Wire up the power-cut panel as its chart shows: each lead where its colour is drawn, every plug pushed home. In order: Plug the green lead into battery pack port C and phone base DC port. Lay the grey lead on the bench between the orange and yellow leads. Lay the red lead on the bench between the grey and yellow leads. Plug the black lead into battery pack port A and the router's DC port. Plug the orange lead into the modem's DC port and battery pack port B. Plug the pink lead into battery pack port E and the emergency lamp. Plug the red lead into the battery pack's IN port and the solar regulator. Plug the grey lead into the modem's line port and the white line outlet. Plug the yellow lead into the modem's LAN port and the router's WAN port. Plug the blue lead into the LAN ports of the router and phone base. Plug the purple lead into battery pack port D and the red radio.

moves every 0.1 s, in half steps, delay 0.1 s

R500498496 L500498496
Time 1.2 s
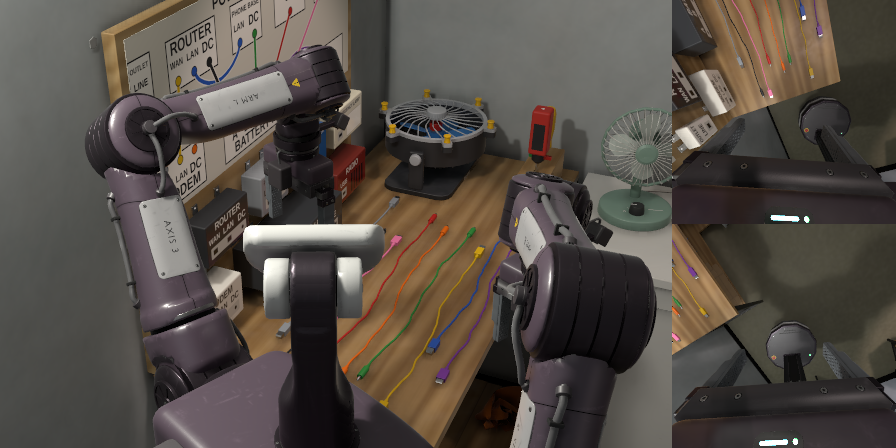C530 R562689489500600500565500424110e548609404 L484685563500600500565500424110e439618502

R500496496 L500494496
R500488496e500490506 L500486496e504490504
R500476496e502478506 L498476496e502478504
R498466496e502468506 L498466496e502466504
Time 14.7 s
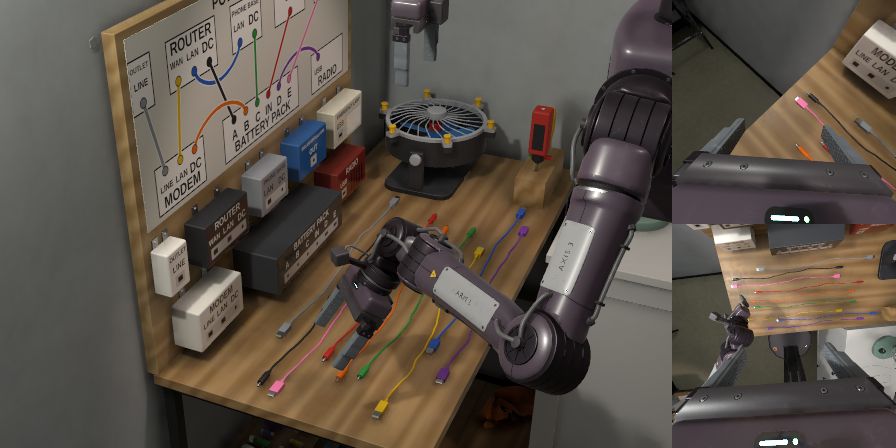C530 R531641612500600500543500590110e614561633 L494742565444582486475500597110e565689492

hold
R503502499
R504506495498502499500
R504512491495504498500
R503516488492504499500
R502520486492506499500
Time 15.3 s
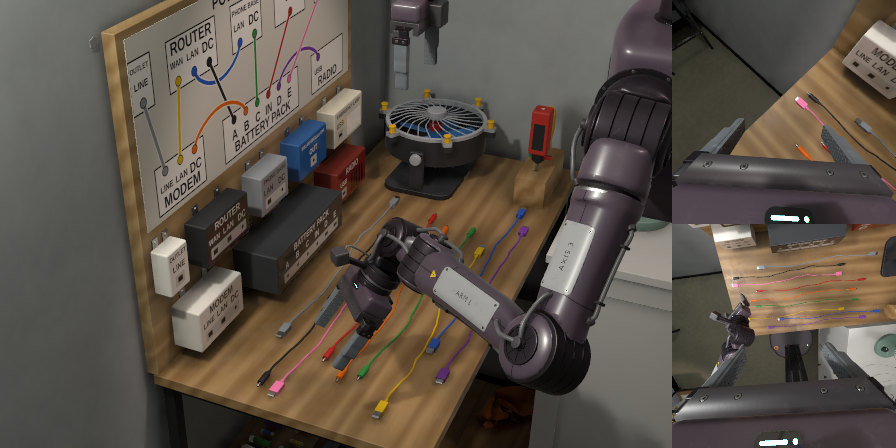C530 R531642611501600498545501589110e613562634 L494742565444582486475500597110e565689492

R504522480491508496500
R507526475487508494500
R507528470486510496500
R507532468485514495500
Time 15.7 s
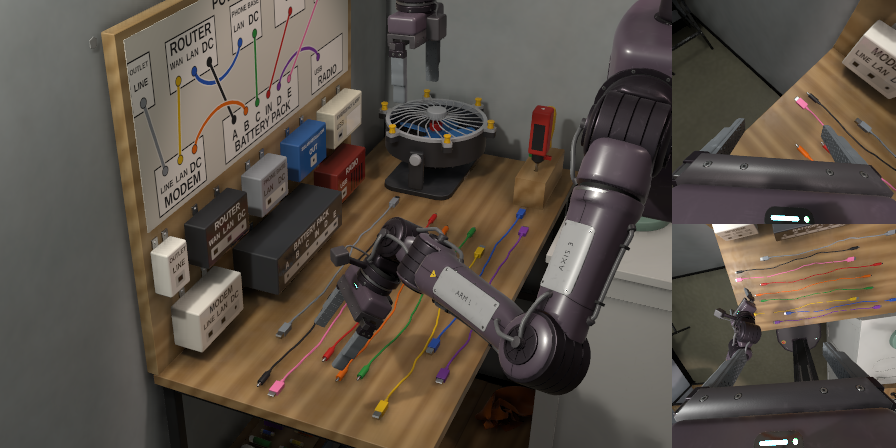C530 R531647607503600492549505587110e609564639 L494742565444582486475500597110e565689492

R509532465482516492500
R510532458480516491500
R510532457480518491500
R512530453477520488500e467534536
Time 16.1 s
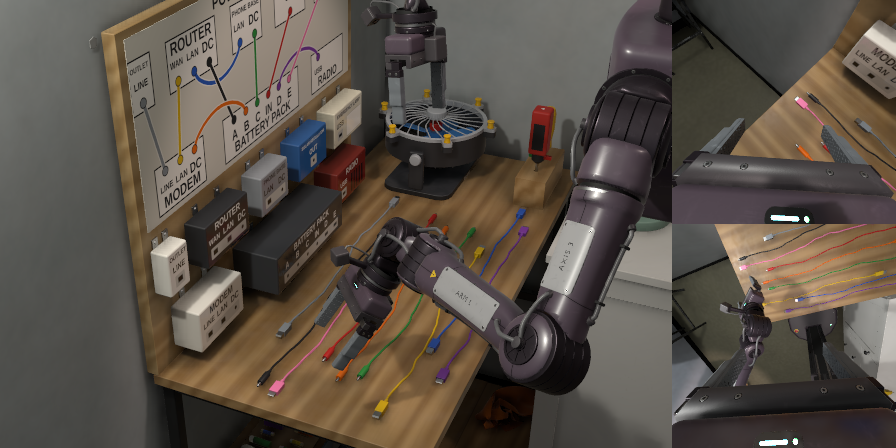C530 R532655598507597477560514579110e603569647 L494742565444582486475500597110e565689492

R514528449475522487500
R514524447474526484500
R514520447473528482500
R513516447471530481500
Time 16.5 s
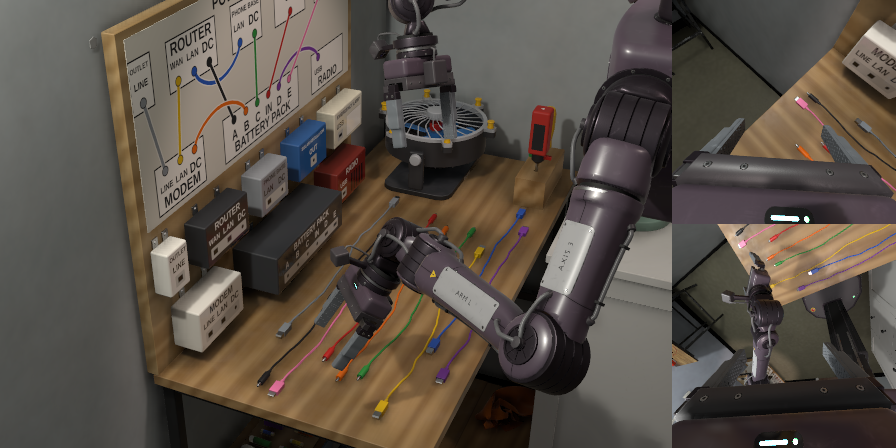C530 R533661588511592462572519567110e596577656 L494742565444582486475500597110e565689492

R512510448470532478500
R511504450470534474500
R508500453469536471500
R503494458468538468500
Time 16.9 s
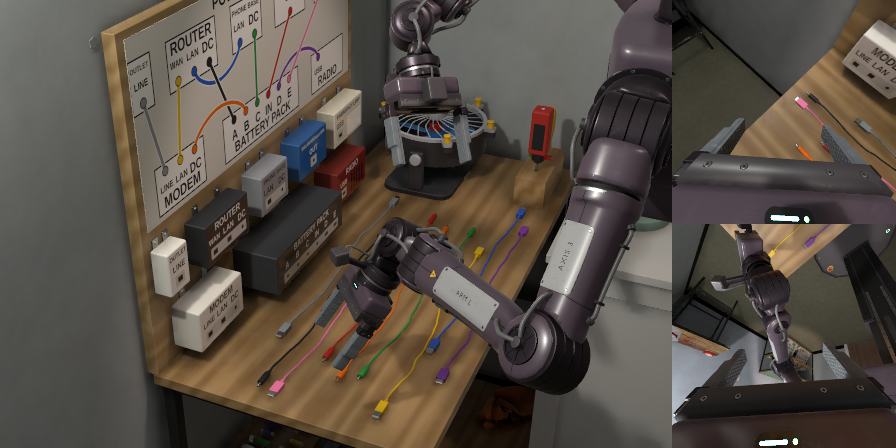C530 R535664577514579440588518543110e590591667 L494742565444582486475500597110e565689492

R500490465468540464500
R495486472467542461500
R489484480466544459500e500596544
R484484491467544455500e506602540
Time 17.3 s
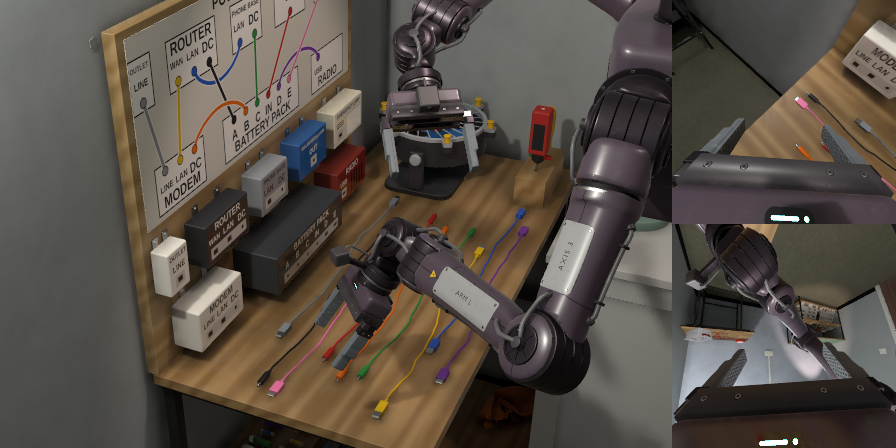C530 R535662567509556417600496508110e588608677 L494742565444582486475500597110e565689492

R479486502467544451500
R473490512466544448500
R468494523465546445500e533598530
R465498535463546444500e539600526
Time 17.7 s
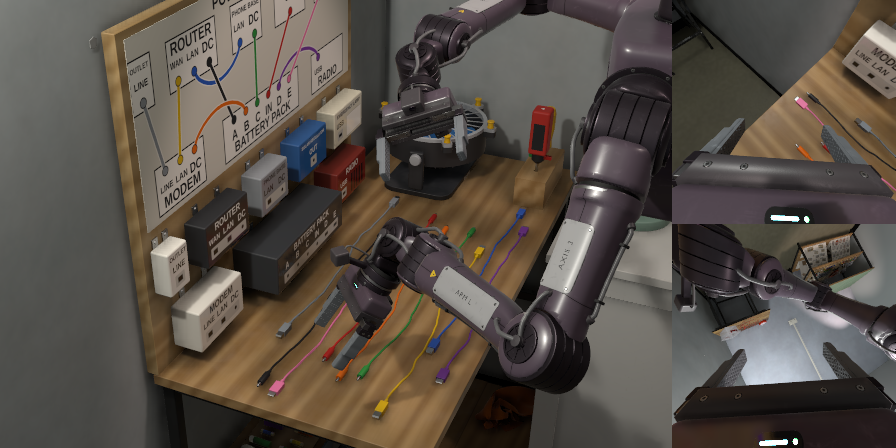C530 R529660566495532405589458481110e591629685 L494742565444582486475500597110e565689492

R464508547462546442500e547592523
R463516558463546440500e553584519
R465526565461544439500e560584513
R467538575461544439500e565574511
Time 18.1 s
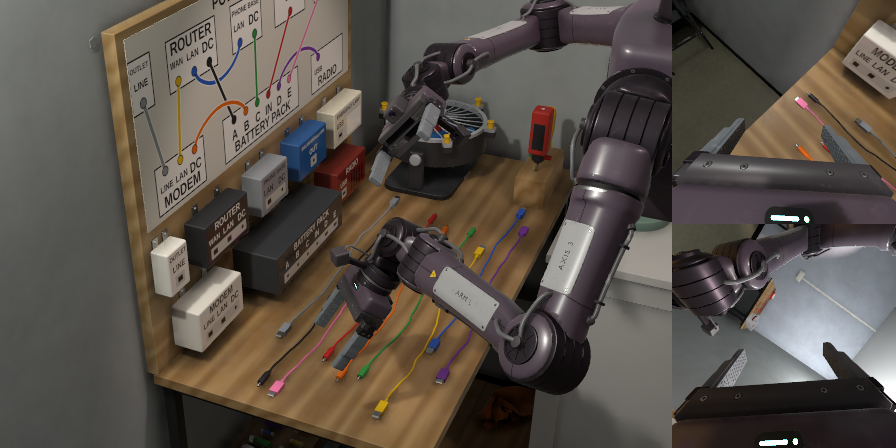C530 R522661574474515405557423472110e601649691 L494742565444582486475500597110e566689492

R472550584462544437500e571568507
R478558589462544437500e575562504
R488568593461544439500e577552503
R495574596462546442500e579544500
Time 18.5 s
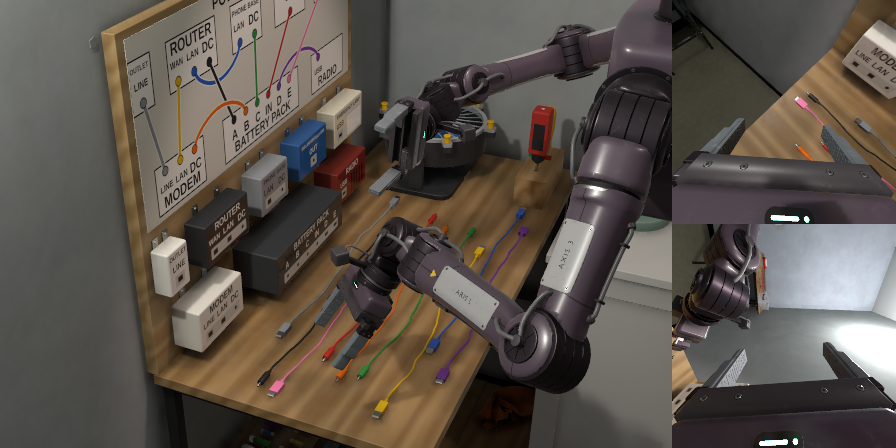C530 R514672594445507417500400491110e617664693 L494742565444582486475500597110e565689492

R504580600461546444500e580536498
R516586599462544446500e578528497
R524590598464544447500e578520497
R534590596465544450500e574512495
